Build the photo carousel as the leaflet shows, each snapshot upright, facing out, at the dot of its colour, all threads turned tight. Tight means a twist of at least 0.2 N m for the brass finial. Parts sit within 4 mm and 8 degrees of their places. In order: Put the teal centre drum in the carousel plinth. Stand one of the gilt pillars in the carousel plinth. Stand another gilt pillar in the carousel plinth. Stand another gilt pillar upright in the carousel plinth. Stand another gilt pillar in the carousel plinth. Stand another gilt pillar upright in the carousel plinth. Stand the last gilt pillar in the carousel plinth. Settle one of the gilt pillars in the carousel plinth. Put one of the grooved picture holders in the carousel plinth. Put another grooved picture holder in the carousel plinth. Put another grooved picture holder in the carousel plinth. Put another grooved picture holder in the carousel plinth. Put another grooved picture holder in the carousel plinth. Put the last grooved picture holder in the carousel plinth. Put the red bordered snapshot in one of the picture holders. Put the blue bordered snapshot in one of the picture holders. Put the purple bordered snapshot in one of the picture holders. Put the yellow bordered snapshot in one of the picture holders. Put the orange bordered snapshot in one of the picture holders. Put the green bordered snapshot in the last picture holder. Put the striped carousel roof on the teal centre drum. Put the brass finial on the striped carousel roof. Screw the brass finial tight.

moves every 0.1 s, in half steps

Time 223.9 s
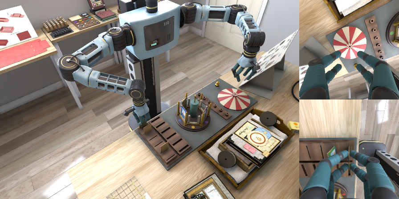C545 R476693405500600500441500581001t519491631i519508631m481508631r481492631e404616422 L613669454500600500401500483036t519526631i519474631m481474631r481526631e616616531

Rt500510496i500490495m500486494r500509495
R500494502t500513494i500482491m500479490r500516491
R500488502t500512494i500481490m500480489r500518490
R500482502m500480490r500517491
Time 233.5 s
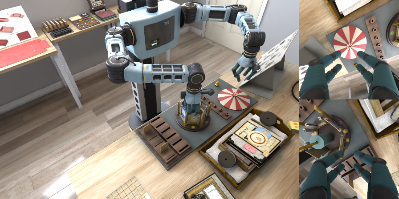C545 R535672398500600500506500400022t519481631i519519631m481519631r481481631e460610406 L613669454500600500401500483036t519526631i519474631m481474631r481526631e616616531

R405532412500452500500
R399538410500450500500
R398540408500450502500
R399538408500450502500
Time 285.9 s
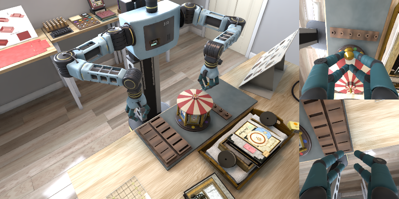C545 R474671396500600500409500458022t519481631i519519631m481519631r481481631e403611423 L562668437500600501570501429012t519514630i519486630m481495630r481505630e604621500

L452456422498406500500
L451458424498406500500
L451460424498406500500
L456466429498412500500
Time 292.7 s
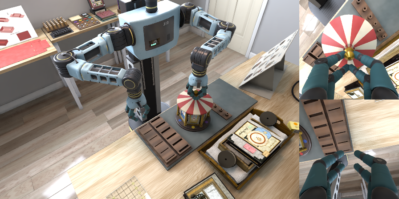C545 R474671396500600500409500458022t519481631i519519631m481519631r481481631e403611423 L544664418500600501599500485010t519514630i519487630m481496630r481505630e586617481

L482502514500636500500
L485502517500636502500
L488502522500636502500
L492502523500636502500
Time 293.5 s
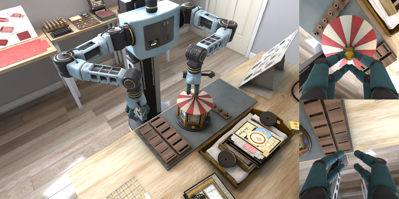C545 R474671396500600500409500458022t519481631i519519631m481519631r481481631e403611423 L540664423501600500484500401010t519513630i519487630m481496630r481505630e588616483

L513502522501636502500
L518502519502636500500
L518502517500638500500
L522502512500638500500
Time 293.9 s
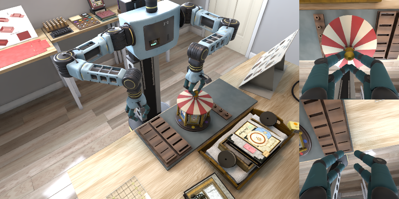C545 R474671396500600500409500458022t519481631i519519631m481519631r481481631e403611423 L543664426500600500413500451010t519513630i519487630m481496630r481505630e591615486

L523502508502638500500
L524502504502636500500
L523502500502636500500
L522502495500636500500
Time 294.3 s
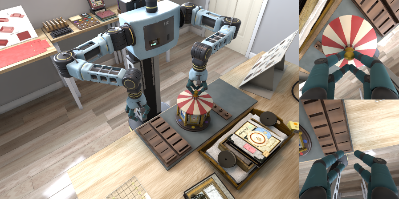C545 R474671396500600500409500458022t519481631i519519631m481519631r481481631e403611423 L547664427500600500404500529010t519513630i519487630m481496630r481505630e594615487

L521502491500638500500
L518502488500638500500
L514502485500638500500
L509502482500636500500
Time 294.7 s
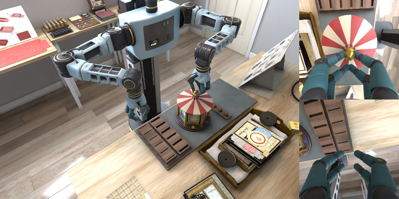C545 R474671396500600500409500458022t519481631i519519631m481519631r481481631e403611423 L549664425499600500446500584010t519513630i519487630m481496630r481505630e594614487

L504502483500634498500
L502502484500618498500
L499502487500598498500
L500502494500562500500
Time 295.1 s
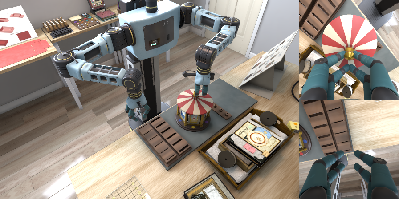C545 R474671396500600500409500458022t519481631i519519631m481519631r481481631e403611423 L550664421500600500523500597010t519513630i519487630m481496630r481505630e591614486

L500502498500532500500
hold
hold
Lt500474486i500539470
hold
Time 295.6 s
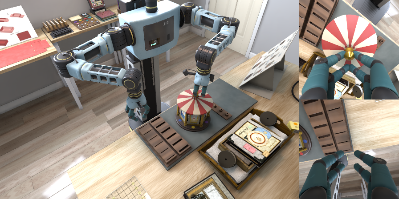C545 R474671396500600500409500458022t519481631i519519631m481519631r481481631e403611423 L549664420500600500536500593011t519514630i519486630m481495630r481506630e591614485

Lt500486494i500523488m500522487r500479487
Lt499500500i500499500m500499500r500499500
L501500504t500502500i500498500m500498500r500502500
Lt500504500i500496500m500496500r500504500
L503500505500486500500t500508500i500493500m500488500r500512500
L504498509498460500500t500509501i500492501m500488500r500512500
L504498516498428500500t500508501i500491501m500489500r500511501
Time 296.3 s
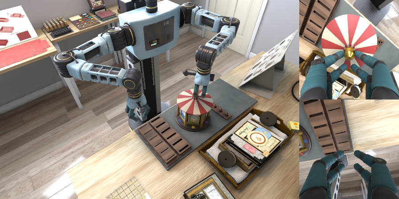C545 R474671396500600500409500458022t519481631i519519631m481519631r481481631e403611423 L550664421500600501533500595022t519520630i519482630m481488631r481512630e591614485

L503498521500398500500t500500501i500496501m500494500
L498498524500378500500i500501500
L496500524500366500500i500503500
L490500522500364500500r500501500
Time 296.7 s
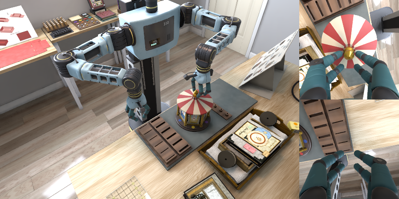C545 R474671396500600500409500458022t519481631i519519631m481519631r481481631e403611423 L550664424500600500465500593028t519522631i519477631m481480631r481520631e593614487

L487500519500364500500t500499500
L483498516500364500500
L482498514500364500500
L479498509500364500500
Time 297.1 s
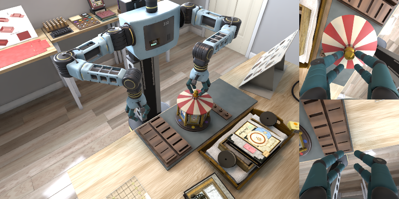C545 R474671396500600500409500458022t519481631i519519631m481519631r481481631e403611423 L547664427500600500408500539026t519521631i519479631m481479631r481521631e594614488

L478500507500364500500
L477500500500364500500
L480500497498364500500
L481498493498364500500
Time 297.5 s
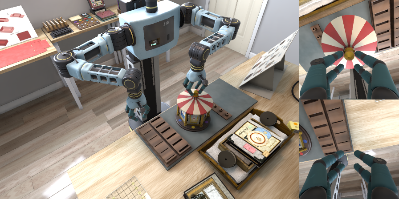C545 R474671396500600500409500458022t519481631i519519631m481519631r481481631e403611423 L543664427500600500408500461025t519521631i519479631m481479631r481521631e592615486

L484498490500364500500
L487498486500364500500
L490500483500364500500
L494500482498364500500
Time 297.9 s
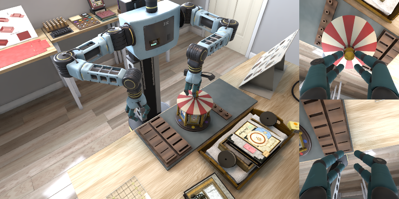C545 R474671396500600500409500458022t519481631i519519631m481519631r481481631e403611423 L541664424500600500464500407025t519521631i519479631m481479631r481521631e589615484

L499500481498364500500e479510484
L503498480498364500500
L507498481500364500500
L513498483500364500500
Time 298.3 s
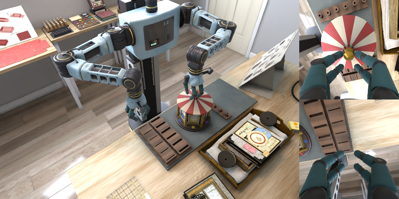C545 R474671396500600500409500458022t519481631i519519631m481519631r481481631e403611423 L541664420500600500542500409025t519521631i519479631m481479631r481521631e586616482

L516500487500364500500
L519500490498364500500
L520500493498364500500
L521498497498364500500
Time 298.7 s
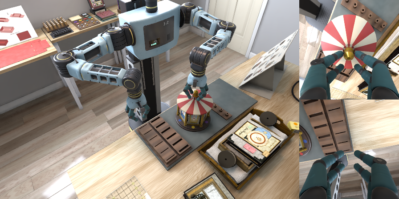C545 R474671396500600500409500458022t519481631i519519631m481519631r481481631e403611423 L544664418500600500595500467025t519521631i519479631m481479631r481521631e586617481

L522498503500364500500
L521498507500374500500
L518500509500392500500
L513500507500422500500
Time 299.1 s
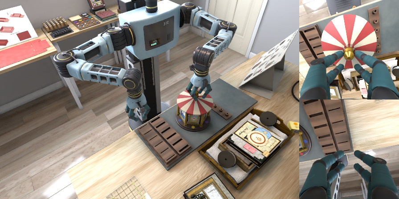C545 R474671396500600500409500458022t519481631i519519631m481519631r481481631e403611423 L547664418500600500591500541025t519521631i519479631m481479631r481521631e587618483

L507500506500456500500
L503498505
hold
hold
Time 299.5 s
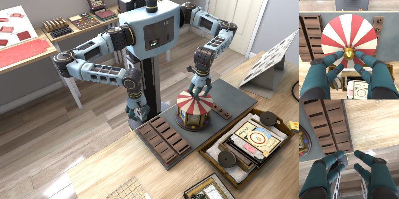C545 R474671396500600500409500458022t519481631i519519631m481519631r481481631e403611423 L548664418500600501582500558025t519521631i519479631m481479631r481521631e588618483

hold
Lt500495500i500504500m500504500r500495500
hold
Lt500495500r500495500
Li500499500m500504500r500495500
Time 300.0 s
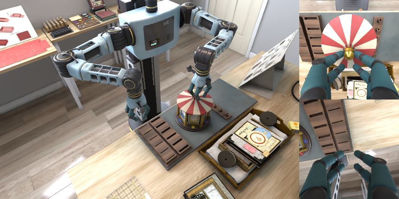C545 R474671396500600500409500458022t519481631i519519631m481519631r481481631e403611423 L548664418500600501582500557019t519517631i519481631m481483631r481517631e588618483

Lt500500499m500504500r500495500
Lm500504500r500495500
Lm500504500r500495500
Lt500501500m500504500r500495500
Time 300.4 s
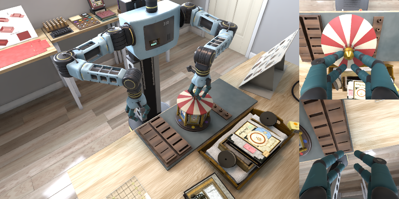C545 R474671396500600500409500458022t519481631i519519631m481519631r481481631e403611423 L548664418500600501582500557021t519517630i519480631m481487631r481511631e588618483

Lm500504500r500495500
Lm500504500r500495500
Lm500504500r500496500
Lm500504500r500497500
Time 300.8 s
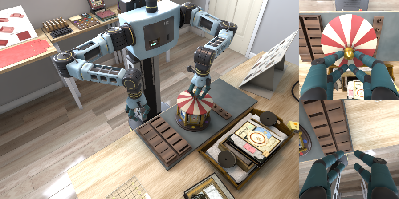C545 R474671396500600500409500458022t519481631i519519631m481519631r481481631e403611423 L548664418500600501582500557021t519518631i519480631m481491631r481506631e588618483

Lm500504500
Lt500496499i500507498m500507497r500492496
Lt500484494i500525490m500523486r500475485
Lt500496501i500504501m500503500r500498500
Lt500498500i500504499m500508497r500491496
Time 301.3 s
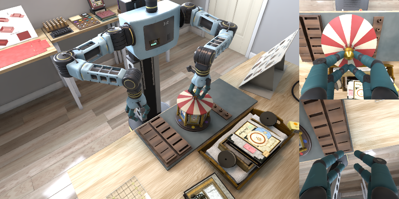C545 R474671396500600500409500458022t519481631i519519631m481519631r481481631e403611423 L548664418500600501582500557013t519514630i519485630m481494631r481505631e588618483

Lt500497499i500505498m500510496r500490495
L498502501500514500500t500493497i500510496m500514494r500485493
L494504499500538500500i500512496m500515493r500484493
L490504498500572500500t500492497m500516492r500483492
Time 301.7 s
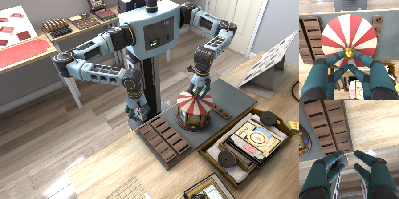C545 R474671396500600500409500458022t519481631i519519631m481519631r481481631e403611423 L548664418500600501586500551013t519514630i519485630m481493631r481505631e588618483

L484504498500602500500i500513495m500517492r500482491
L480504499500624500500t500491497i500514495m500519491r500481490
L479504503500634500500t500490496i500516494m500520490r500480489
L479504509500636500500t500489496i500517493m500521489r500479488
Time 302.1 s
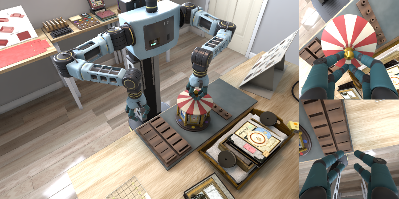C545 R474671396500600500409500458022t519481631i519519631m481519631r481481631e403611423 L545664417500600501599500488012t519514630i519485630m481494632r481504632e586617481

L480504513500636502500i500518493m500522488r500478488
L482504516500636502500t500488495i500519492m500523487r500477486
L484504521500638502500t500487494i500520491m500524486r500476485
L490504522500638500500t500486494i500521490m500525485r500475484
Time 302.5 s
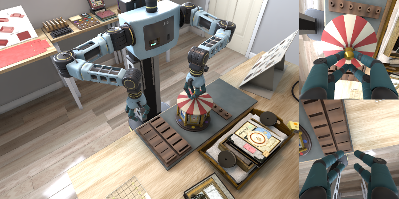C545 R474671396500600500409500458022t519481631i519519631m481519631r481481631e403611423 L542664419500600501569500427012t519514630i519485630m481494632r481504632e586616481

L494504525500638500500i500522490m500526484r500474483
L497502526500636500500t500485493i500523489m500527483r500473482
L503502528500636502500t500484493i500524488m500528482r500472481
L508502525500636502500i500525487m500529481r500471480
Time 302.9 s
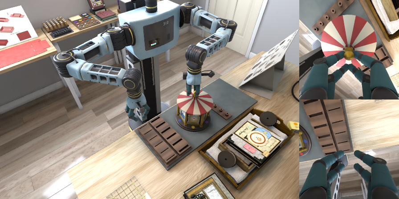C545 R474671396500600500409500458022t519481631i519519631m481519631r481481631e403611423 L540664423501600500485500401011t519513630i519486630m481494631r481504631e588615483

L513502524500638500500t499483492i500526486m500530480r500470479
L515504522500638500500t499482492i500527486m500531479r500469478
L520502519502638500500t500481491i500528485m500532478r500468477
L521502514502636500500i500529484m500533477r500467476
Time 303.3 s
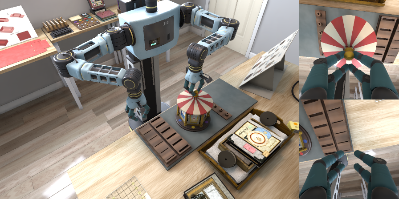C545 R474671396500600500409500458022t519481631i519519631m481519631r481481631e403611423 L542664426500600499418500442011t518513630i519486630m481494631r481504631e591615485

L524502510502636500500t500480490i500530483m500534476r500466475
L525502506500636500500t500479490i500531482m500535475r500465474
L524502502500636500500t500478489i500532481m500535473r500465472
L524502496500636500500t500478488i500533480m500536472r500464471
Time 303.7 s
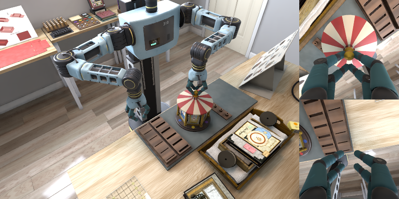C545 R474671396500600500409500458022t519481631i519519631m481519631r481481631e403611423 L546664427500600499402500518011t519513630i519486630m481494631r481504631e594614488

L523502491500636500500t500477488i500533479m500537471r500463470
L519502488500636500500t499477487i500534478m500538470r500462469
L516502486500636498500t499476487i500535477m500538469r500461468
L513502483500636498500t500475486i500536476m500539467r500461466
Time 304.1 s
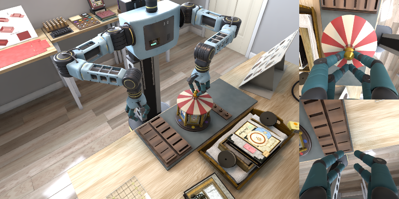C545 R474671396500600500409500458022t519481631i519519631m481519631r481481631e403611423 L549664425499600500445500583010t518513629i519486630m481494631r481504631e594614488

L509502482500636498500t500475486i500537475m500540466r500460465
L504502483500626500500
L500502484500610500500t500474485i500538473m500541464r500459463
L499502489500580500500
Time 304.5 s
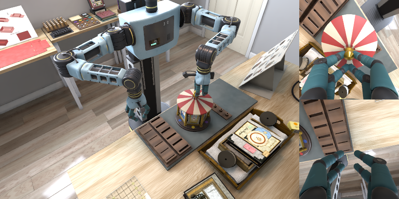C545 R474671396500600500409500458022t519481631i519519631m481519631r481481631e403611423 L550664422499600500516500599010t519513629i519486629m481494631r481504631e592613486

hold
L500502500500518498500
hold
hold
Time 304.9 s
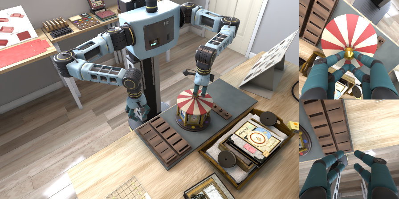C545 R474671396500600500409500458022t519481631i519519631m481519631r481481631e403611423 L550664421500600500535500594010t519513629i519486629m481494631r481504631e591613485

hold
Lt500486494i500522490m500524486r500476485
L501500502t500499500i500499500m500499500r500499500
Lt500502500i500498500m500498500r500502500
L501500504500494500500t500504500i500496500m500496500r500504500
L502500507500472500500t500508500i500492500m500488499r500512499
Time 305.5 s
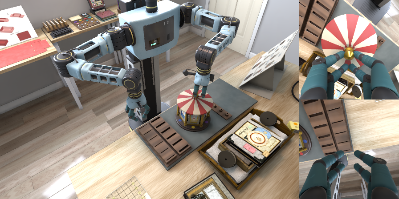C545 R474671396500600500409500458022t519481631i519519631m481519631r481481631e403611423 L550664421500600500534500594017t519516630i519483630m481491632r481507632e591613485

L505500512500444500500t500510501i500490501m500488499r500515499
L504498517500410500500t499510501i500490501
L500498523500386500500t499502501i500498501
L496498526500372500500t500497501i500503501
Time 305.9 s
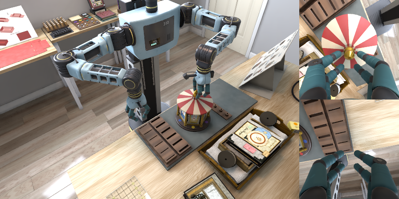C545 R474671396500600500409500458022t519481631i519519631m481519631r481481631e403611423 L550664423500600500482500598034t518525631i519475631m481480631r481520631e593613487

L494500525500366500500
L488500522500364500500t500497500
L485498519500364500500
L482498514500364500500
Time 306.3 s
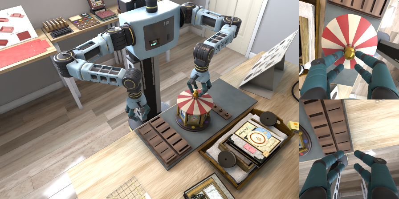C545 R474671396500600500409500458022t519481631i519519631m481519631r481481631e403611423 L548664426500600500417500556026t518521631i519479631m481479631r481521631e594614488

L481498512498364500500
L478500507498364500500
L479500503500364500500
L478500498500364500500
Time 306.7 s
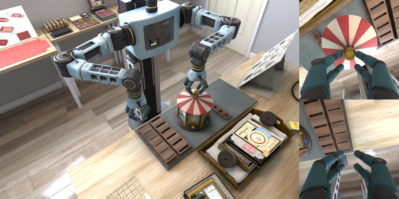C545 R474671396500600500409500458022t519481631i519519631m481519631r481481631e403611423 L544664427500600500402500479026t518521631i519479631m481479631r481521631e593614487

L481498495500364500500
L482498491498364500500
L485498488498364500500e481508485
Re500496498 L489500485500364500500e482510483
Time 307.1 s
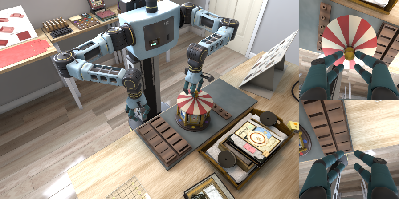C545 R474671396500600500409500458022t519481631i519519631m481519631r481481631e403611423 L541664425500600500447500415026t518521631i519479631m481479631r481521631e590615485

L492500482500364500500e481510487
L497498481500364500500
L501498482498366500500
L505500481498366500500
